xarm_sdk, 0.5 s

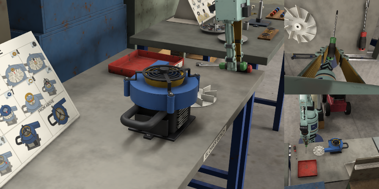R 441 -341 94, -10 7 -99, -59 -81 0, 32. Base. Camera 818 1106 603, -3 -92 -40, -100 3 0
arm.set_servo_cartesian([440.9, -340.5, 93.6, 180.0, 7.3, -36.1])
arm.set_gripper_position(153)
base.move(0.0, 0.0, 0.0)

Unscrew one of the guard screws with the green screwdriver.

arm.set_servo_cartesian([483.4, -233.8, 153.6, 180.9, 32.4, -54.9])
arm.set_gripper_position(1)
base.move(-0.1, 0.0, 0.0)
